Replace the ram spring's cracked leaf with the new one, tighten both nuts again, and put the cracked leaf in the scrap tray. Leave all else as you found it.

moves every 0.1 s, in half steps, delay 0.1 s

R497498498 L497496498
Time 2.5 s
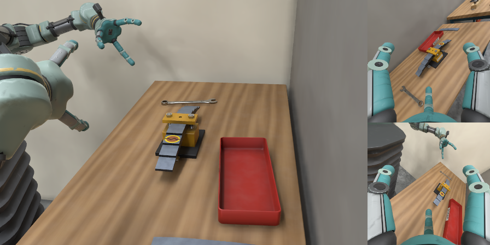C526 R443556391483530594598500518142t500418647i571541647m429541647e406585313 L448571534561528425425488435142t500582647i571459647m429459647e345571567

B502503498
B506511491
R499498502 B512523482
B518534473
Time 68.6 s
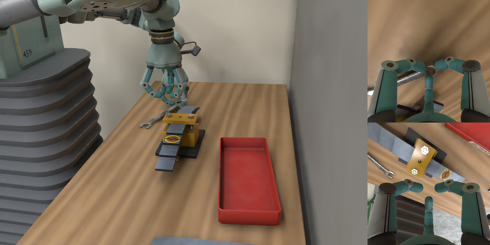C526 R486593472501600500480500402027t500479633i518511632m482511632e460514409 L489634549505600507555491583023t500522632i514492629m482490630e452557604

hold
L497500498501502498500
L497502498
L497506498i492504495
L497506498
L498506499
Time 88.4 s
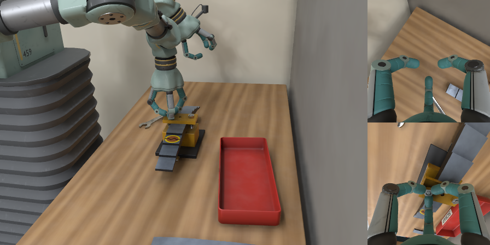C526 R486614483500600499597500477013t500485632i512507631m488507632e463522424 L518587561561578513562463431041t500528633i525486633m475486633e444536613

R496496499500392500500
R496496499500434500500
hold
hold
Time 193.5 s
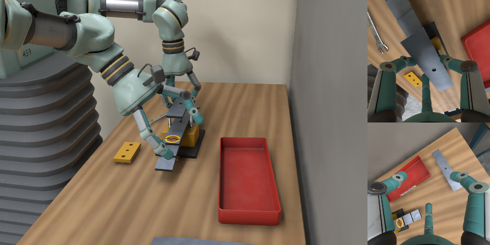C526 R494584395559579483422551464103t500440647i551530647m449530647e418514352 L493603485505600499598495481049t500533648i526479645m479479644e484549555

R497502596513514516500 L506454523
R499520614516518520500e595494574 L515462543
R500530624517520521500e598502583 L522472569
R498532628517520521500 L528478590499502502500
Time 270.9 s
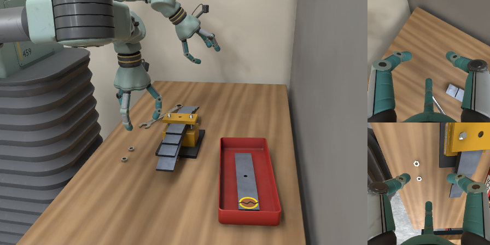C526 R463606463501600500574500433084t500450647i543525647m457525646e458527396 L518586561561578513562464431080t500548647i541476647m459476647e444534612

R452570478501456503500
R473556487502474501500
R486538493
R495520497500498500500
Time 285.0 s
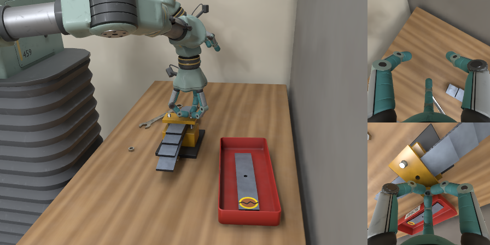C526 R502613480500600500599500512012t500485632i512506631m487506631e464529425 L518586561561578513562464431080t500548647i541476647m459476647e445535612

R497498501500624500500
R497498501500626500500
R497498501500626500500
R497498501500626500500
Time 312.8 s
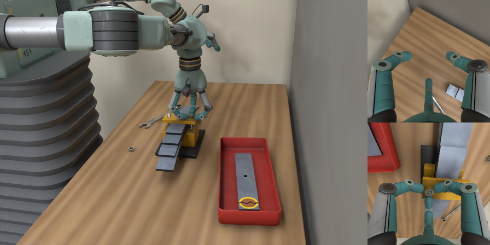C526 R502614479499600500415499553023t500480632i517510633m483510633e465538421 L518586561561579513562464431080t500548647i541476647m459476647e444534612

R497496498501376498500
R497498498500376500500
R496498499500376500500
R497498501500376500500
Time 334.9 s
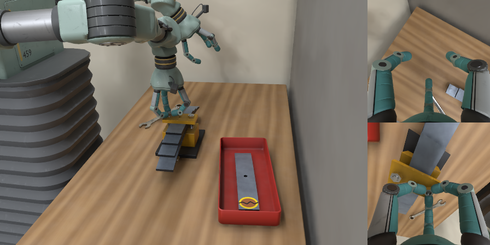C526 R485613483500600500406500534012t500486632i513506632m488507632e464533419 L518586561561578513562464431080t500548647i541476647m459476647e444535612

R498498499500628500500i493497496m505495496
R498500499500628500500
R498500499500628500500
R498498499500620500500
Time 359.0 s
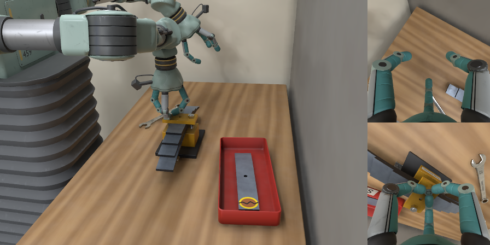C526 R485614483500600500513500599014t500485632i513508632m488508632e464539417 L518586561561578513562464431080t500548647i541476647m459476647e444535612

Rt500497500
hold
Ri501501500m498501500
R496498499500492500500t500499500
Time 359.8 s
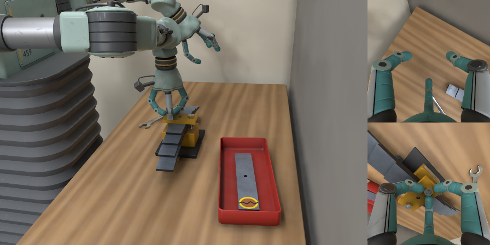C526 R485614483500600500482500598023t500480632i517510633m484510632e464538418 L518586561561579513562464431080t500548647i541476647m459476647e444535612

R498496499501376498500
R497496498501376498500
R497496498500376500500t500500501
R497498498500376500500
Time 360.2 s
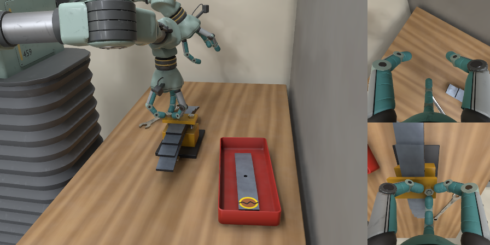C526 R486614483500600500419500559023t500480632i517510633m483510633e464534419 L518586561561579513562464431080t500548647i541476647m459476647e444535612

R498498499500376500500
R498496499500376500500
R498496499500376500500
R497498498500376500500
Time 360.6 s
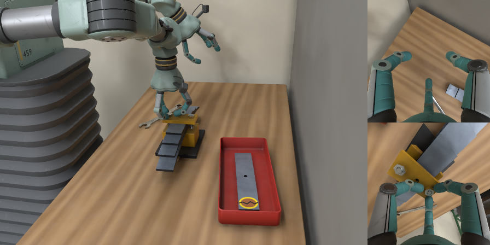C526 R486614483500600500401500487023t500480633i517510633m483510633e464530420 L518586561561579513562464431080t500548647i541476647m459476647e444535612

R497498498501376498500
R497498498501376498500
R497496498500376500500
R498496499500376500500
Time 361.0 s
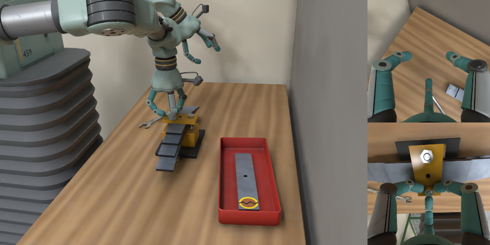C526 R485614483500600500437500422023t500480633i517510633m483510633e464527421 L518586561561579513562464431080t500548647i541476647m459476647e444535612

R498496499500376500500
R497498501500376500500
R496498499500376500500
R497498498500376500500
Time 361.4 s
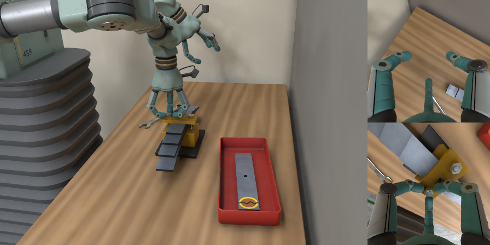C526 R486614483500600500508500400023t500480633i517510633m483510633e464525423 L518586561561579513562464431080t500548647i541476647m459476647e444535612

R497496498500376500500
R498496499500382500500
R497496498500418500500
hold
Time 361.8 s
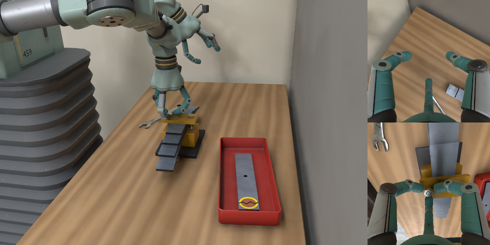C526 R486614483500600500573500432023t500480633i517510633m483510633e464523424 L518586561561579513562464431080t500548647i541476647m459476647e445535612

R497498498500488500500
Rt500504500i496498500m504497500
Rt500505500
Rt500505500i496498500m504497500
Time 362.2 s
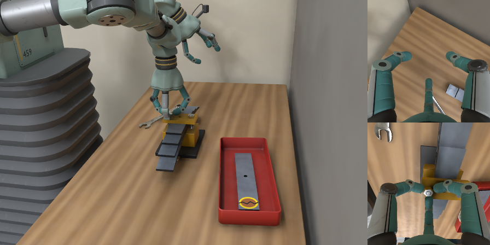C526 R486614483500600499580500440020t500482633i516509633m485509633e464523424 L518586561561579513562464431080t500548647i541476647m459476647e445535612

Rt500500499i499500499m501499499
Rt500501498i497499498m504498497
Ri498499498m503498497
R498498499500508500500t500502499i498498499m504498498
R498496499500544500500
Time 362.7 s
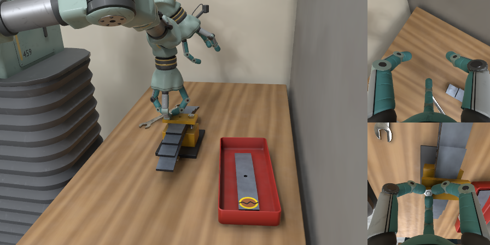C526 R485614483500600499580500439014t500485632i512508631m486508632e464523424 L518586561561579513562464431080t500548647i541476647m459476647e445535612

R498496499501586498500t500503499i497498499m504497498
R498496499501618498500i496499498m505496497
R497498501500628500500t500503498i496498497m506496496
R497498501500630500500t500504498i495498497m506495496
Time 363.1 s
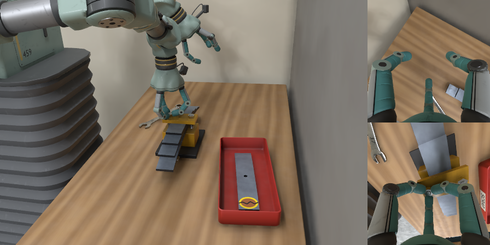C526 R486614483500600500539500408013t500485632i512507631m487508633e464524423 L518586561561578513562464431080t500548647i541476647m459476647e444535612

R497496501500630500500m507495495
R497496501501630498500i495497497
R497496501500630500500t500503498
R497496501500630500500
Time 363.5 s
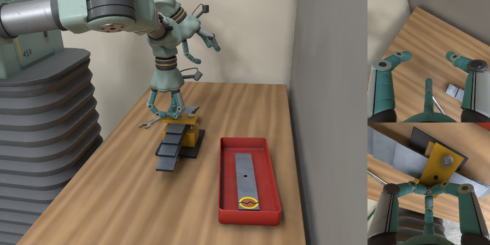C526 R486614483500600500461500408013t500486632i512507631m487508632e464526422 L518586561561579513562464431080t500548647i541476647m459476647e444535612

R497496501500630500500
R497496501500630500500i494497496
R497496501501630498500
R497496501500630500500
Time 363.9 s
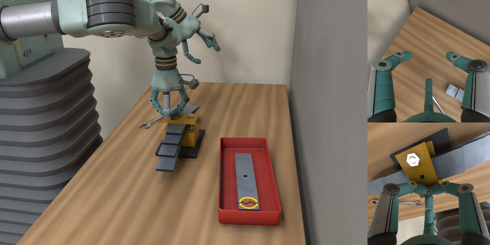C526 R485614483500600500407500463013t500486632i512507632m488508632e464528421 L518586561561578513562464431080t500548647i541476647m459476647e444535612

R499498502500630500500
R499498502500630500500
R499496502500630500500
R497496501500628500500e501528496
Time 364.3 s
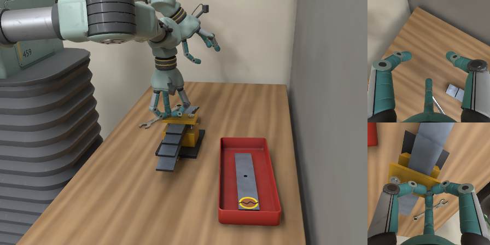C526 R485614483500600500409500541012t500486631i513507632m488508632e464531420 L518586561561578513562464431080t500548647i541476647m459476647e444535612

R499496502500630500500m505496496 Le504500498
R498498499500630500500
R498496499500622500500
R498498499500586500500
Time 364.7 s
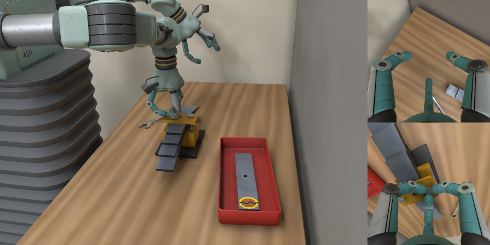C526 R485614483500600500465500594012t500485632i513507632m489506631e464535418 L518586561561578513562463431080t500548647i541476647m459476647e444535612

hold
hold
Ri494498496m503499498
Ri494497496m504498498
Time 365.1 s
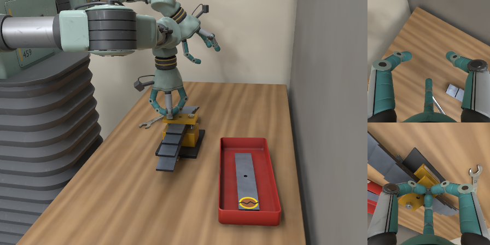C526 R485614483500600500492500600012t500485632i512507631m488506631e464537418 L518586561561579513562464431080t500548647i541476647m459476647e444535612

Rt500503498i495498496m503498498
Rt500501499i498499499m501499499
Rt500499500i501500500m499500500
Rt500498500i502501500m498501500
Rt500497500i503502500m497502500
Rt500497500i503502500m497502500
hold
Rm498502500
R497498498498494499500i501501501m498502501
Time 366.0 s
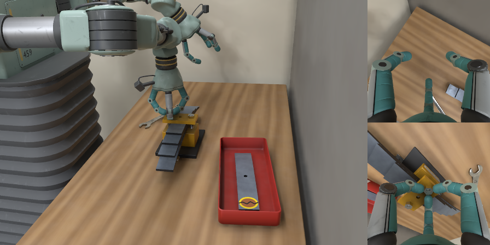C526 R486614483500600500492500600020t500481632i516509632m485508631e464537418 L518587561560579513562464431080t500548647i541476647m459476647e444535612

R497498498498462499500t500499501i501501501
R497498498500424500500
R497498498500398500500
R497498498500390500500
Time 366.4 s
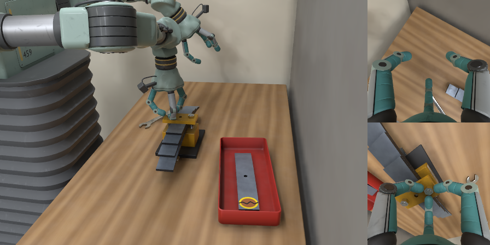C526 R486614483500600500465500593023t500480633i517510632m483510632e464536418 L518586561561578513562464431080t500548647i541476647m459476647e444535612

R498496499500388500500
R498498499500386500500
R497498498502386501500
R497498498500386500500
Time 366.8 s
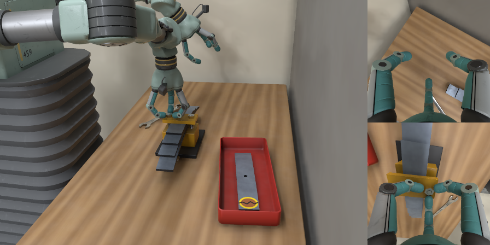C526 R486614483500600500413500549023t500480633i517510632m483510632e464533419 L518586561561579513562464431080t500548647i541476647m459476647e444535612

R497496498500386500500
R497498501500386500500
R498498499500386500500
R498498499500394500500
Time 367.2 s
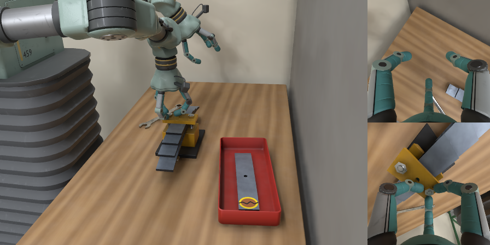C526 R486614483500600500402500482023t500480633i517510632m483510632e464530421 L518586561561579513562464431080t500548647i541476647m459476647e444535612

R497498498501426498500
R497498498503462499500
hold
R497496498500498500500t500505500i497498500m503498500
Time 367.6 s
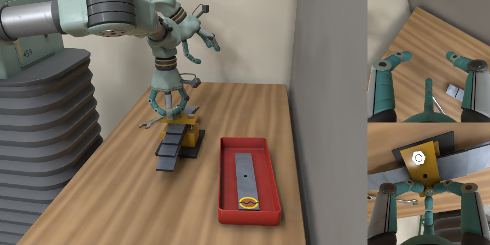C526 R486614483500600500418500443023t500480633i517510632m483510632e464528421 L518586561561579513562464431080t500548647i541476647m459476647e444535612

Ri496498500m504498500
Rt500505500i496497500m504498500
Rt500504500i496497500m504498500
Rt500504500i501500500m504498500
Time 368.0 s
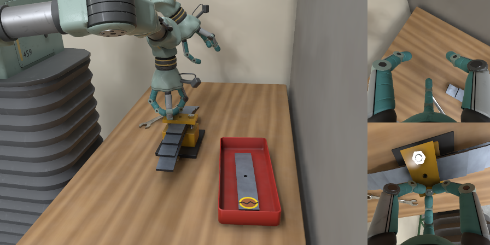C526 R485614483500600500418500443015t500486633i514508633m487508633e464528421 L518586561561579513562464431080t500548647i541476647m459476647e445535612

Rt500503497i494497495m505497496
Rt500507494i488493491m510494492
Ri487493491m511493491
hold
Ri489494493m510494493
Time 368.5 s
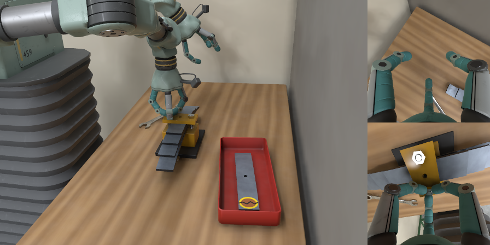C526 R485614483500600500418500443012t500487632i513508632m488507632e464528421 L518586561560579513562464431080t500548647i541476647m459476647e444535612

hold
hold
R498496499500532500500
R498498499500562500500
R498498499500586500500
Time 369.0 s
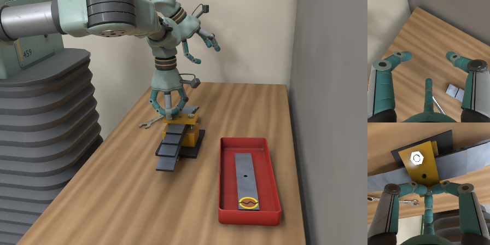C526 R485614483500600500413500451012t500487632i513508632m488507632e464528421 L518586561561579513562464431080t500548647i541476647m459476647e444535612

R498498499500590500500t500507495i488493491m512494491
R498496499500590500500t500508494i486492490m513493490
R498496499500588500500t500509493i485491488m514492488
R497496501500574500500t500508494i487492490m513493490
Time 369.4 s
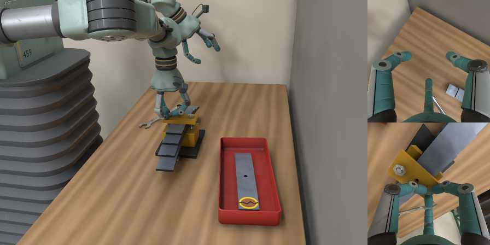C526 R486614483500600500400500504012t500487632i513507632m488507632e464530420 L518586561561578513562464431080t500548647i541476647m459476647e444535612

R497496501501558498500t500506496i489493492m511495492
R497496501501546498500t500507495i487492491m512494491
R497496501500540500500t500509494i485492489m513493489
R497498501500540500500t500510493m514492488
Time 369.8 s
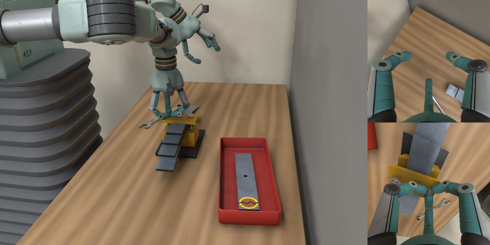C526 R486614483500600500408500539012t500487632i513507632m488507632e464532419 L518586561561579513562464431080t500548647i541476647m459476647e444535612

R497498501500540500500m514492489
R497496501500540500500
R497496501500540500500
R497496501500540500500
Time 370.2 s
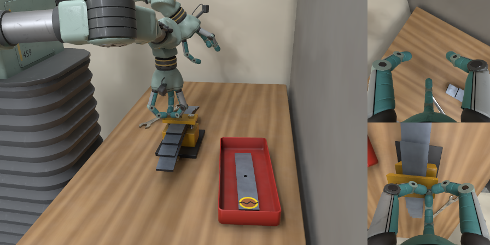C526 R486614483500600500420500560012t500487632i514507632m488507632e464533419 L518586561561578513562464431080t500548647i541476647m459476647e444535612

R497498501501540498500
R497498501501540498500
R497498501500540500500
R497498501500540500500
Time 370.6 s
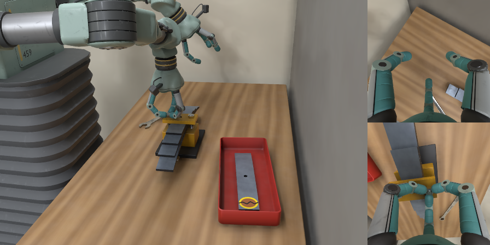C526 R486614483500600500437500578012t500487632i514506632m489507632e464534419 L518586561561578513562464431080t500548647i541476647m459476647e444535612

R497498501500538500500t500509493m512492489
R496498499500528500500
hold
Rt500510493i482495488
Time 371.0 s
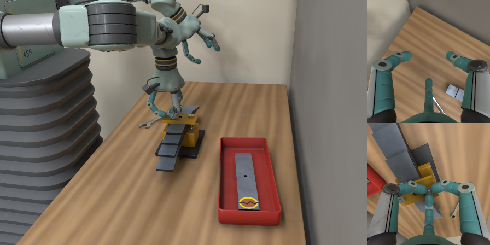C526 R486614483500600500455500589013t500486632i515506632m489507632e464535419 L518586561560579513562464431080t500548647i541476647m459476647e444535612

hold
hold
Rt500506497i490497495m507495495
Rt500499500i500499500m501500500
Rt500498500i501501500m499501500
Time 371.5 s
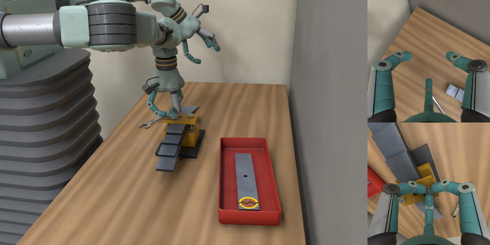C526 R486614483500600500455500589013t500486632i515506632m489507632e464535419 L518586561560579513562464431080t500548647i541476647m459476647e444535612

Rt500497500i503502500m497502500
Rt500496500i503503500m496502500
Rt500495500i504504500m494503500
Ri502503500
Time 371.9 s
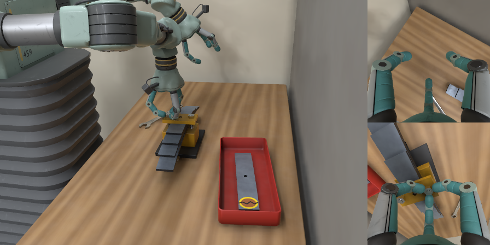C526 R486614483500600500456500590019t500482633i517507633m487509632e464535419 L518586561561579513562464431080t500548647i541476647m459476647e444535612

hold
hold
Rm499500501
R498494499i499501500
R498488499
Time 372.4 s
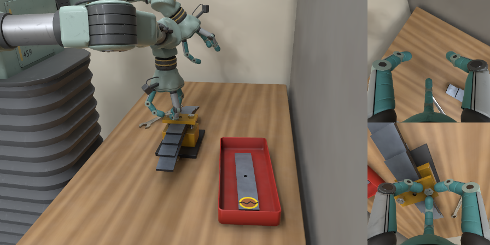C526 R485614483500600500456500590027t500478633i519510633m482511632e464535419 L518586561561579513562464431080t500548647i541476647m459476647e444535612

R498480499
R497472498
R497466498
R497464498
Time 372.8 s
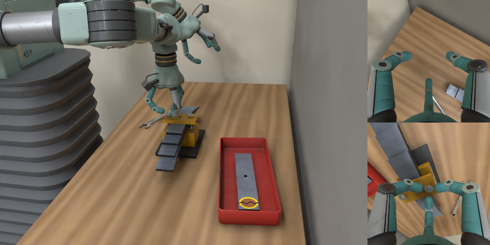C526 R486611483500600500456500590027t500478633i518511633m482511633e464534418 L518586561561579513562464431080t500548647i541476647m459476647e444535612

R498466499
R498472499
R497480498
hold
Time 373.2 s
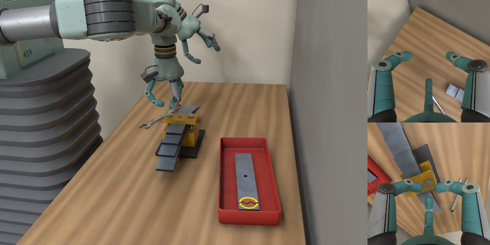C526 R486606483500600500456500590027t500478633i518511633m482511633e464530418 L518586561561579513562464431080t500548647i541476647m459476647e444535612

hold
hold
R503498499501482498500
R509498497501462498500
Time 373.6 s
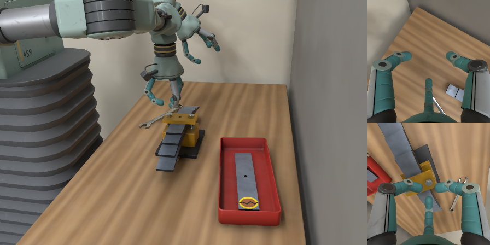C526 R486605483500600500455500589027t500478633i518511633m482511633e464529418 L518586561561579513562464431080t500548647i541476647m459476647e444535612

R518498495500434500500
R524498492500412500500
R529498493500396500500
R532498492501390498500
